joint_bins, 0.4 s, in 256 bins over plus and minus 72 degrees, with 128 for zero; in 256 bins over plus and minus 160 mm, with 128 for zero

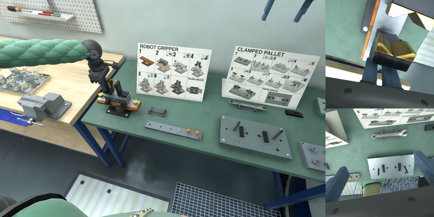R joints 98 49 -82 87 -85 105 -141, 860 -348 1329, 0 0 -100, 0 -100 0, 110. L joints 95 66 -110 112 86 -75 -45, 691 400 1013, 0 0 -100, -100 3 0, 9. Torso joints 801. Base. Head 8 49. Camera 141 13 1556, 64 10 -76, 15 -99 0

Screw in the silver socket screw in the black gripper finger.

128 128 128 128 128 128 128 255 128 128 128 128 128 128 123 0 128 128 128 128 128 128
